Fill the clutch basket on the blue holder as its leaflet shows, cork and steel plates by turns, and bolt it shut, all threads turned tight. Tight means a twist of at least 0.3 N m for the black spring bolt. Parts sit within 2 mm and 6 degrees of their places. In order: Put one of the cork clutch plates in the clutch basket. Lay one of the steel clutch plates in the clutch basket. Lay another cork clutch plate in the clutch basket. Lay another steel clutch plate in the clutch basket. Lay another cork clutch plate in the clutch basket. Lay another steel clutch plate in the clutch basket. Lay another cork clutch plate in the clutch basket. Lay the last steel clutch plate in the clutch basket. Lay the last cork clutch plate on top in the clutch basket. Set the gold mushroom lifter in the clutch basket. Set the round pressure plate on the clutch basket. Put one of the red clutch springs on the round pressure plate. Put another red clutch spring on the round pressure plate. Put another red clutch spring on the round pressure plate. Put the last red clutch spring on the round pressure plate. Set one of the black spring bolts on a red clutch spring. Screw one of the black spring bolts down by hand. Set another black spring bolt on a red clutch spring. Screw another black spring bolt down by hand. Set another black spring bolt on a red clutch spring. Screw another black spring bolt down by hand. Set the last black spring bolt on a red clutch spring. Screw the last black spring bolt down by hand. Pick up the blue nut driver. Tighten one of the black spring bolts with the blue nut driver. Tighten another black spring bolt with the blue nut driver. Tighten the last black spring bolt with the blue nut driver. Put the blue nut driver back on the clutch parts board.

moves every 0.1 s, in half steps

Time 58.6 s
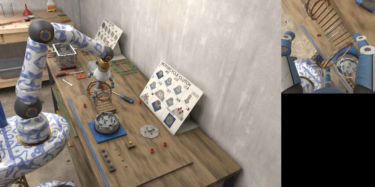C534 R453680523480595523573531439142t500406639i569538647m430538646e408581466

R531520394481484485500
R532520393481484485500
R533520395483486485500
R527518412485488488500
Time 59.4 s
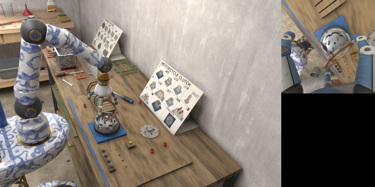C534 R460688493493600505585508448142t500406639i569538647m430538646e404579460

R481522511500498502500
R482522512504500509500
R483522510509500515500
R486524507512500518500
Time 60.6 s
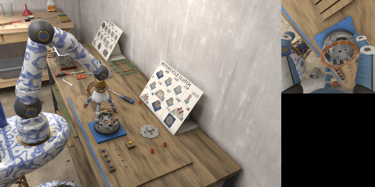C534 R457701495496600502585504448142t500406639i569538647m430538646e409581465

R509514496
R505510497499500498500
hold
hold
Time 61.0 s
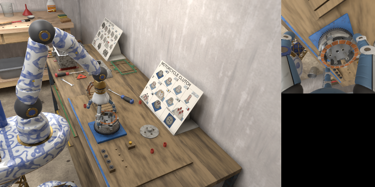C534 R459703494500600500585500448142t500406639i569538647m430538646e409582466

hold
R500510502493500494500
R499522504487498488500
R499524504490498491500
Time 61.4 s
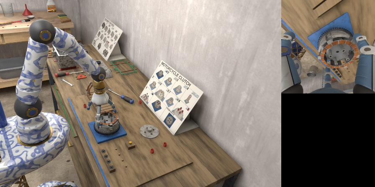C534 R459705494504600496585494448142t500406639i569538647m430538646e409582468

R498522500
R499526498
R500530500
R501524502
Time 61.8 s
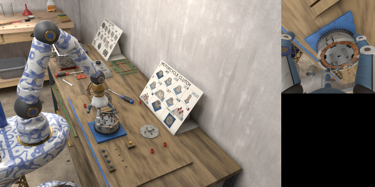C534 R459711494505600494585492449142t500406639i569538647m430538646e412584471

R500516500
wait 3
Ri496499501m504499501
Ri499500500m499500500
Rt500499499i501500500m499501500
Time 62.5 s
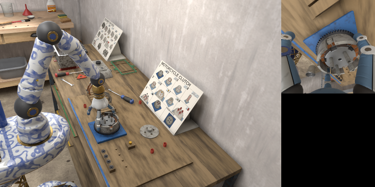C534 R459713494506600494586492449142t500406639i571538646m429538646e414585472

Rt500498498i501501500m498501500
Rt500497498i502501500m499501500
Rt500497498i502502500m498502500
Rt500497498i503502499m497502498
Rt500504503i504504497m496504497
Rt500507505
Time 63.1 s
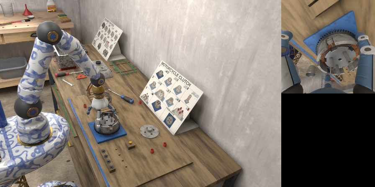C534 R459713494505600494586492449142t500404638i575542645m425542644e414585472

Rt500508506
Rt500506503
Rt500503502i500501500m500501500
R500486500t500502501
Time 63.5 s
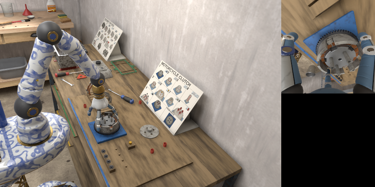C534 R459712494505600494586492449142t500411642i576544643m423544643e414585472

R500462500
R500438502
R498424508
R500430516504504507500
